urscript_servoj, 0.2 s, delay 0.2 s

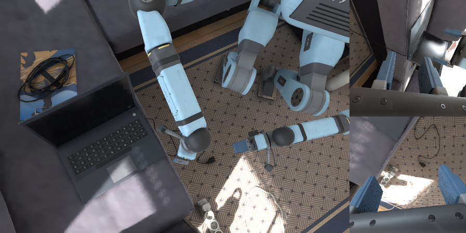R joints 75 48 -95 89 75 -79 -48, 633 -360 152, 0 -11 -99, -100 -3 0, 94. L joints 33 10 -65 85 34 -24 89, 563 -148 94, 45 -81 -37, 18 -33 93, 40. Torso joints 25. Camera 787 -437 941, -31 2 -95, -27 95 11
servoj([1.3153, 0.8416, -1.6513, 1.5496, 1.3159, -1.3713, -0.8445]) # right
rq_move(0) # right
servoj([0.5686, 0.1678, -1.1296, 1.4826, 0.5924, -0.4114, 1.5549]) # left
rq_move(148) # left
set_torso([0.025])

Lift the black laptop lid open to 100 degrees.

halt
